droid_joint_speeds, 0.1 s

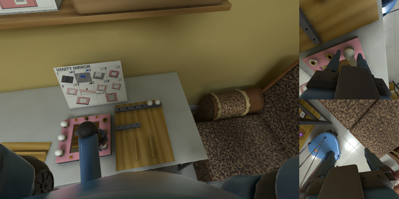R joints 99 -8 117 0 -109 -76, 31 -511 117, 0 0 -100, -40 -92 0, 94. L joints 16 -20 124 0 -103 -127, 297 278 97, 0 0 -100, -93 36 0, 52. Torso joints 772. Base. Camera 100 3 884, 54 3 -84, 5 -100 0

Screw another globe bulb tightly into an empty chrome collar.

[-0.01, 0.00, 0.00, 0.00, 0.00, 0.01, 0.00, -0.61, 0.36, -0.03, 0.00, -0.33, 1.15, 0.41, -0.001, 0.000, 0.000, 0.00]
